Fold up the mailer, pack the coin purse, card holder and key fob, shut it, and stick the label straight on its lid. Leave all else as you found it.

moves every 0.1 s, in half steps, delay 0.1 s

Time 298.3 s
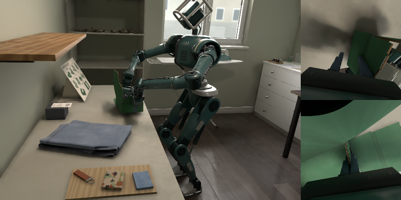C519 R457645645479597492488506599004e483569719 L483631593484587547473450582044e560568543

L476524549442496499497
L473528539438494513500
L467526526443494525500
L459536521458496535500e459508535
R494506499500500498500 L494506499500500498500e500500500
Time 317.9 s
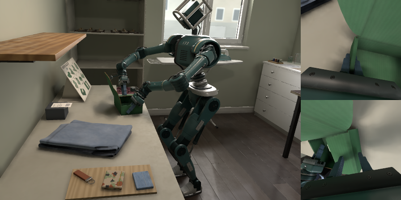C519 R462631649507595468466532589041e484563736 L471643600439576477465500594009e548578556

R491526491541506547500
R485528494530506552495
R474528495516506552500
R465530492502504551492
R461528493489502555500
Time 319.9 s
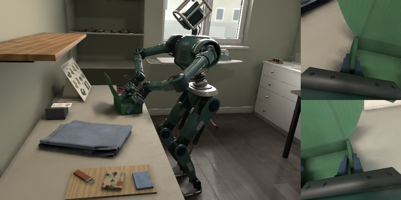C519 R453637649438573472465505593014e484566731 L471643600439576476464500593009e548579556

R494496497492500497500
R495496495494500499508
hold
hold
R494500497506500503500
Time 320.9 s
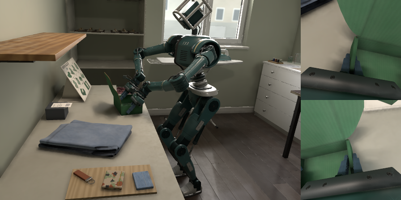C519 R453636649434572478465496593014e483565728 L471643600439576476464501593009e548579556

R494532503520500504500
R493544505518502504508
R495554505514502500508
R497562506510502497508
R498558504
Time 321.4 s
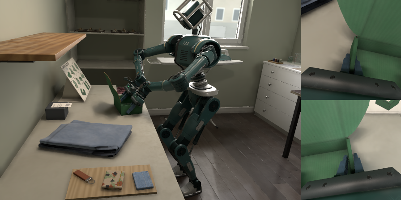C519 R452640649432571484465488593019e483568724 L471643600439576476464500593009e548579556

R500550502504502497508
R498548502
R498546502
hold
hold
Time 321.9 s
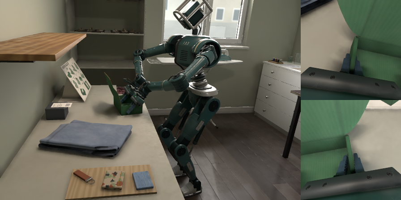C519 R452642649434573484465488593019e483568724 L471643600439576476464500593009e548579556

hold
R496528503502500504504
R495516505500502504500
R495510505498500504500
R493504505498500504500e501498506
R494502503500500504504e500496502
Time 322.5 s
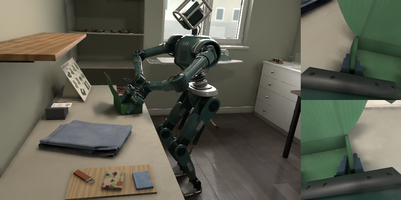C519 R452642649435574483465491593016e483568725 L471643600439576476464500593009e548579556

L502530500
R492504503503498506504
hold
R494506503503500506504
R494504501
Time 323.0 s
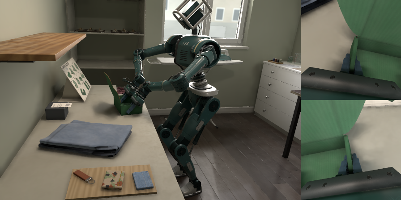C519 R452641650436574481464493593011e483567726 L471643600439576476464500593009e548579556

R494506501503500506509
R494508501507500509500
R494514503511500509500
R494524503509502507509
R494532503509502507500
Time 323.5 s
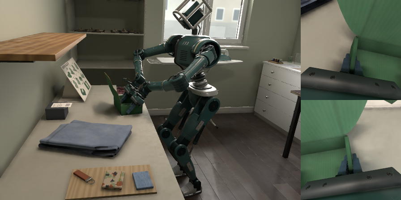C519 R452641650434573482463489592013e483567725 L471643600439576476464500593009e548578556

R494538503507504505509
R496544503
R496544502504504502509
hold
hold
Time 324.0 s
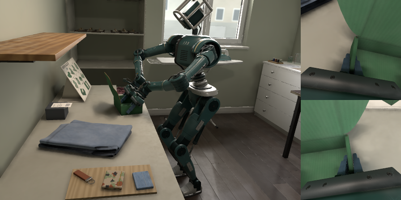C519 R452642650435574483463488592014e483568725 L471643600439576476464500593009e548578556

R494540501503504506500
hold
hold
R498520502 L500514500
R502502500503504506516e499502490 L500502500497502508521
R502498500 L500500500
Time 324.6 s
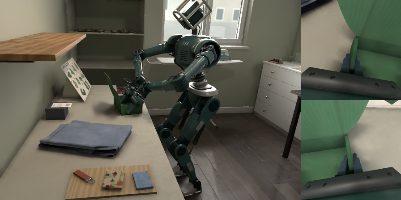C519 R452642650435575484463488592015e483567725 L471643600439576476464500593012e548579555

hold
L500504500
hold
hold
R502502500500502498500 L502504500500500498500
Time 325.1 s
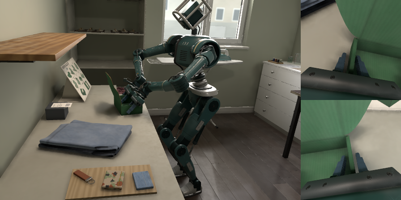C519 R453641650433573485465486593030e483567724 L471642600437574476465500594030e549579555

R504484502499502478500 L512482501506498481500e491474493
R507458505497502457500 L522456503515498461500e484450486
R515440506500502448500 L528436505520498450500
R527434509507502444500 L535430512523498446525
R537432514513502445500 L543430513520500448500
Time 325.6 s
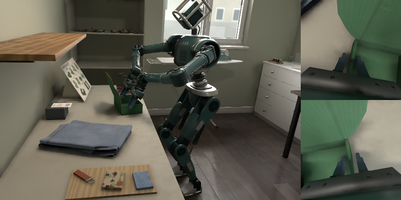C519 R456630651462592487464498593030e481556729 L477630601466593486463501593033e545568553

R546432524516502448525 L555434511518500452500
R559444541513502461500e501464522 L575446499514502465500
R571456561509502479500e510472552 L594460489508502481500
R582468574505502489500e518480569 L607468483503502488500
R583472578503502488500e523480573 L611472479503502490500
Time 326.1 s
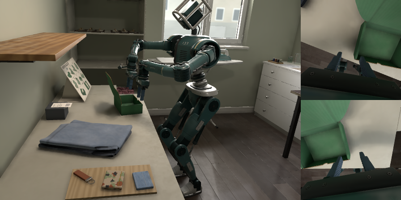C519 R475615666491600497465500594055e482547739 L501616599492600496465501594055e552561545

R583474580503502488500 L612474477503502490500e574480451
R583474580505502491500 L612474477503502490500e576476457
R585474583505504491500 L612474477503502490500
R579476578505504491500 L605478478503502490500
R551484548 L568486488
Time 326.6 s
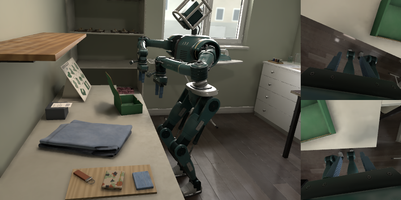C519 R495609685498600500467500594055e492543759 L527610594499600499467500594055e573556534

hold
hold
R498502500500500498500
L502500500
hold
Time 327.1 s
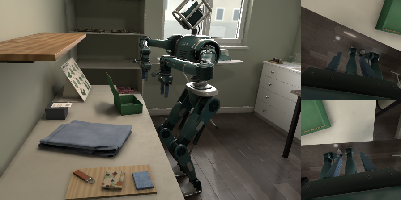C519 R497608687500600500467500594055e493543761 L530609593500600499467501594055e575555533

hold
hold
B500501500
B501503499
B503506498
B504510497
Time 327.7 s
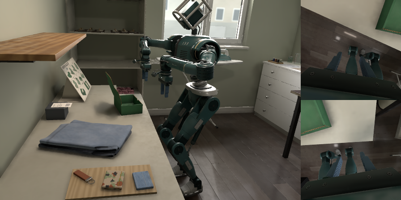C519 R497608686500600500467500595055e494543760 L530609592500600499467501594055e575555532

B505513497
B506516496
B508519494
B509522493
B510525493
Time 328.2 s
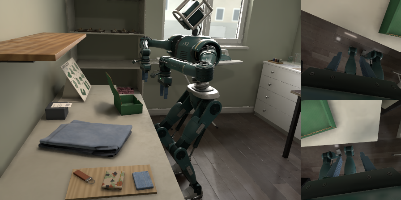C519 R497608677500600500469500595055e495543752 L528609582500600499469501595055e572555522

B511527493
B513530492
B514532491
B514533490
B514535490
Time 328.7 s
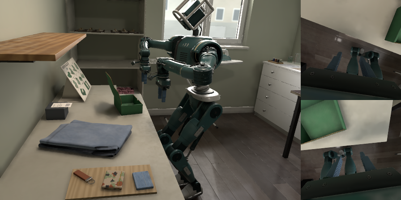C519 R496608663500600500472500596055e496543737 L525609568500600499472501596055e566555505

L500500500 B515537489
B516538489
B516538489
B516539489
B516539489
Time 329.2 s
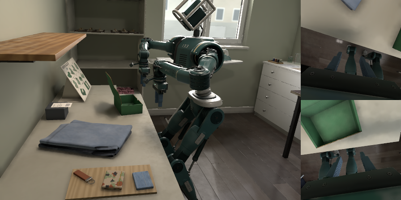C519 R495608643500600500477500597055e498543719 L519609546500600499476501597055e558555484

B516540488
B516539488
B516539489
B516538490
B516537490
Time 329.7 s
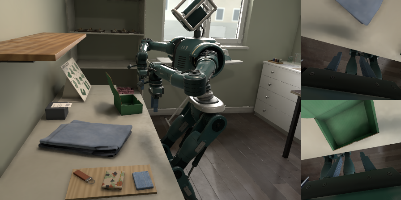C519 R493608626500600500480500598055e499543700 L513609528500600499480501598055e549555463

B515535490
B514533490
B513532490
B512530491
B511528492
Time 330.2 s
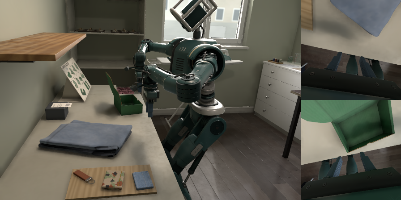C519 R490608610500600500484500599055e499543684 L507609512500600499483501599055e541555445

B510525493
B509522494
B508519495
B507516495
B506513496
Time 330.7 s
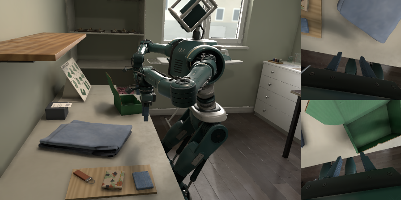C519 R488608599500600500486500599055e499543673 L502609501500600499486501599055e535555434

B504510497
B502507498
hold
hold
hold
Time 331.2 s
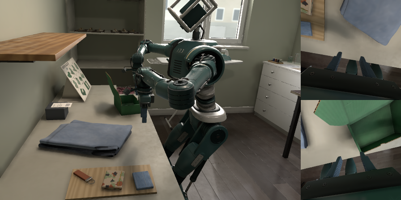C519 R488608597500600500487500599055e499543671 L501609499500600499486501599055e534555431

hold
hold
L471500460500512500500
L441500420500524500500
L427500401500528500500
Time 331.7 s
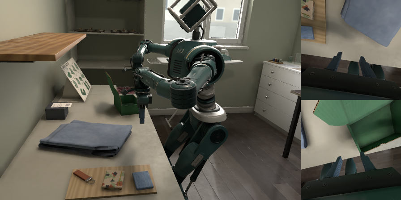C519 R488608597500600500487500599055e499543671 L493609488500600499497501600055e538554429

L427500401500528500500
L429500403500528500500
L429500403500528500500
L427500401500530500500
L427500403500530500500
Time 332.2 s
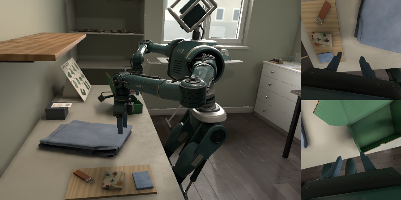C519 R488608597500600500487500599055e499543671 L476609464500600500521500598055e542552427

L429500403500528500500
L429500403498528502500e468496512
L427500403498528502500e460494517
L432500409500528500500
L458502445500518500500
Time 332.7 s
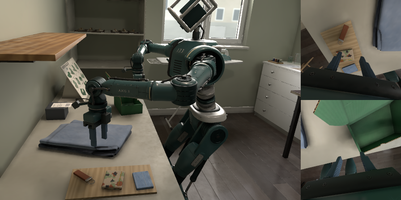C519 R488608598500600500487500599055e499544671 L458609438501600501546499589055e532552431

L484500482
hold
hold
hold
hold
L488540499500504500496
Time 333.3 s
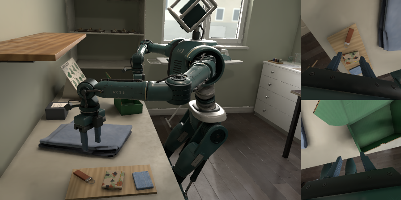C519 R488608597500600500487500599055e499543671 L456609436500600500548500588055e531552432

L474578497500510500500
L468596496500514500500
L470592496500514500500
L476588499498510500500
L482584500498508502500
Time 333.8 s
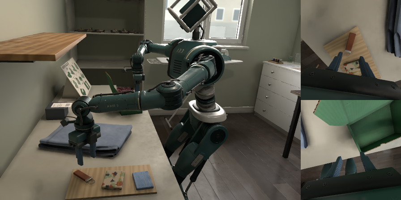C519 R488608597500600500487500599055e499543671 L449630435501600501556499583051e521562440

L490572499
L498554498
L500528500
hold
hold
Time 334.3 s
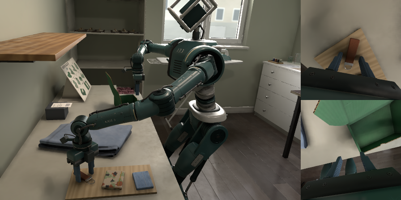C519 R488608597500600500487500599055e499543671 L447644435500600500558500581051e519567444

L500500500500500500496
hold
L500500500500500500496
L500500500500500500496
L500500500500500500496
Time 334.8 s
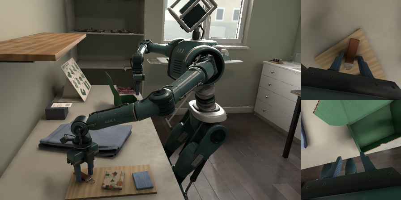C519 R488608598500600500487500599055e499544671 L447644435500600500558500581043e519567444

L500500500500500500496
L500500500500500500496e496492500
L500500500500500500496
L500498500500500500496
L500500500500500500496
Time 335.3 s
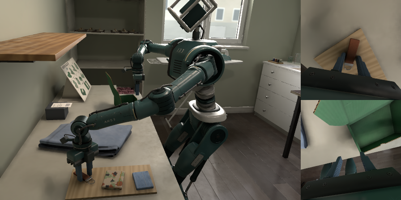C519 R488608598500600500487500599055e499543671 L447644435500600500558500581033e519566444

L500500500500500500496
L500500500500500500496
L500500500500500500496
L500500500500500500496
hold
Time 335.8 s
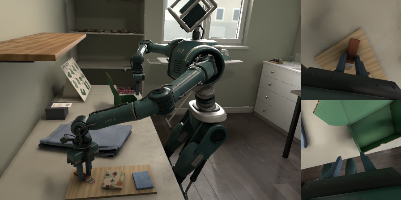C519 R488608597500600500487500599055e499543671 L447644435500600500558500581025e519566444

L500500500500500500496
L500500500500500500496
L500500500500500500505
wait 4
L500498500
hold
hold
hold
L504458500500502500500
L510422499500508500500
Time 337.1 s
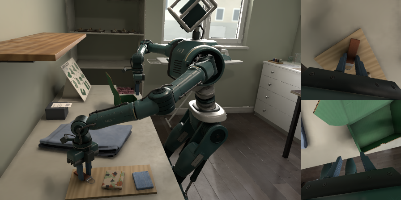C519 R487608597500600500487500599055e499543671 L448638435500600499559501580025e520565442

L531428496502528500500
L551460494502550498500
L561476493502560498500
L563478493500560498500
L565476494500560500500
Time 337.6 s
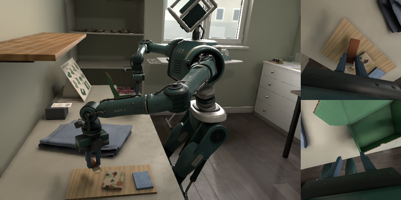C519 R488608597500600500487500599055e499543671 L462628434500600499590500544025e534558431

L559478495502556500500
L537488496502534498500
L512496499500512498500
hold
hold
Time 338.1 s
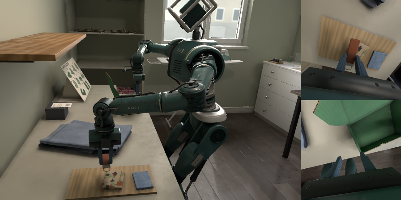C519 R487608598500600500487500599055e499543671 L469625433500600500597500524025e542556428

L545500497500500500500
L589500497500502500500
L609498495
L603498498502502500500
L564500500
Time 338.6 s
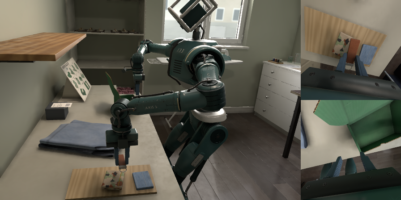C519 R488608597500600500487500599055e499543671 L489625432499600500597501523025e561551423

L524500501
hold
hold
L532522502500500500504
L562544503500498500500
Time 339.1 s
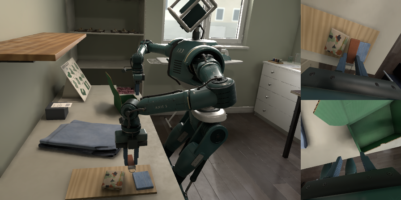C519 R487608598500600500487500599055e499543671 L494627433500600500597500523025e565549423

L568550504
L554546504500498500500
L530544502
L512538499500500500540
L502522500500500500540
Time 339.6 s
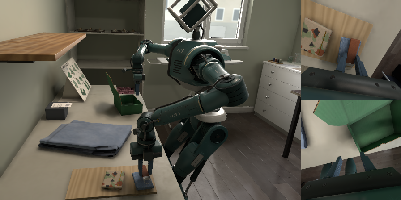C519 R488608597500600500487500599055e499543671 L506639433500600500597500524028e571548423

L500508502500500498540
L500500500500500500540
L500500500500500500537
hold
L500500500
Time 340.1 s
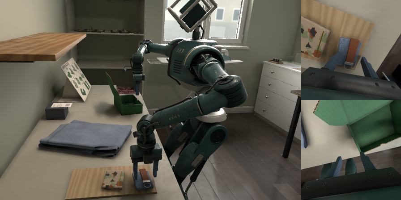C519 R488608597500600500487500599055e499543671 L506640434500600500597500524073e571549423

hold
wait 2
L500502500
L500514500
L500524500
L500518500
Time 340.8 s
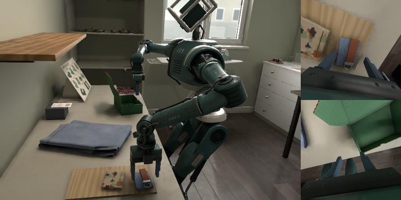C519 R488608598500600500487500599055e499543671 L506642434500600500597500524082e570549423

L502510500500500500494
hold
hold
L504510500500500496494
hold
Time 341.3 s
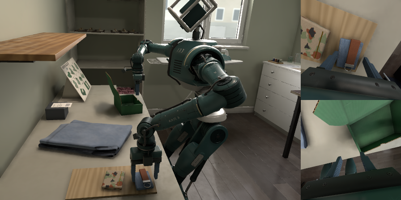C519 R488608598500600500487500599055e499543671 L505642434498600500597502524072e570549423

L506508501500500496494
hold
L506510501500500496494
hold
L506510501500500496494
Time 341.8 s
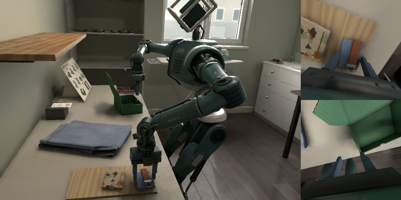C519 R488608598500600500487500599055e499543671 L505642433498600499597502524061e570549423

hold
L504510500500500496494
hold
hold
hold
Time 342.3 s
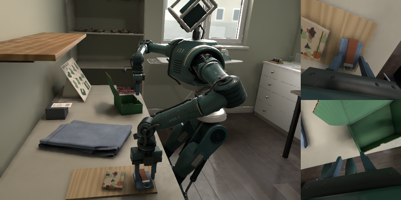C519 R488608598500600500487500599055e499543671 L505642434498600499597502525050e570549423

hold
L502496500
L502484500500500496538
L496482498
L494490497500502498500
L492498499
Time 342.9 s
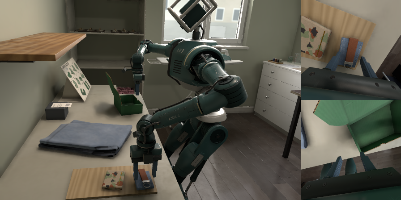C519 R488608598500600500487500599055e499543671 L505640433500600500597500524068e570549423

L494500499500502500500
L496500500500502500500
hold
hold
L500502500
L500508500
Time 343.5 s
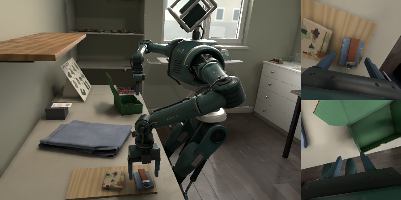C519 R488608597500600500487500599055e499543671 L504640433500600500597500523088e570549423

L500514500
L500518500
L500516500
L500510498
hold
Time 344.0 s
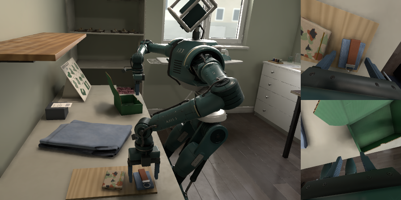C519 R488608597500600500487500599055e499543671 L504643433500600500597500523088e568551423

hold
L502500502500500500494
hold
hold
L500500498500500500494
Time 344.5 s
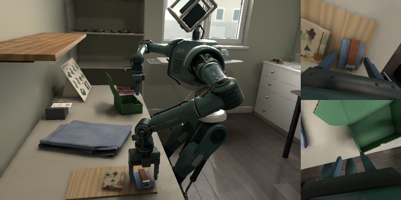C519 R488608598500600500487500599055e499543671 L504644433500600500597500523082e568551423

hold
L500500500500500500494
hold
L500500500500500500494
hold
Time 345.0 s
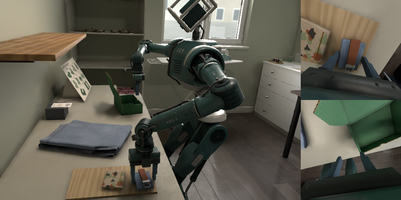C519 R488608597500600500487500599055e499543671 L504643433500600500597500523066e568550423

L500500500500500500494
hold
hold
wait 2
L488464499500504500500
L470432498500508500500
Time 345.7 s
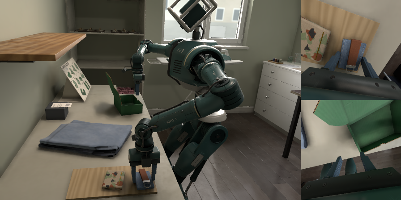C519 R488608597500600500487500599055e499543671 L503641433500600500598500522064e569550423

L434446498500516500500
L402482496500526500500e423524505
L388502495500530500500
L398506494500526500500
L440522499500516500500
